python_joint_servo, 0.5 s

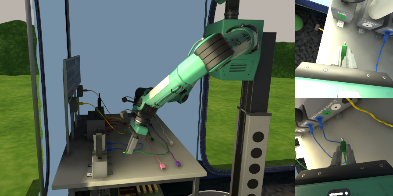R joints 28 4 -48 85 25 -68 49, 593 89 85, 34 41 -85, 6 -91 -42, 13. L joints 79 57 -119 101 -133 48 -95, 577 379 87, 36 10 -93, 28 -96 1, 13. Torso joints 800. Base. Camera 527 1333 509, -2 -98 -20, -100 2 2
right.servo_j([0.481, 0.073, -0.832, 1.485, 0.431, -1.195, 0.851])
right.gripper.move(0.013)
left.servo_j([1.377, 0.986, -2.085, 1.757, -2.326, 0.837, -1.661])
left.gripper.move(0.013)
torso.move(0.800)
base.move(0.000, 0.000, 0.000)

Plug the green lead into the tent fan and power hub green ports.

right.servo_j([0.609, -0.077, -0.843, 1.103, 0.543, -0.995, 0.642])
right.gripper.move(0.000)
left.servo_j([1.342, 0.975, -2.114, 1.604, -2.275, 0.668, -1.862])
left.gripper.move(0.000)
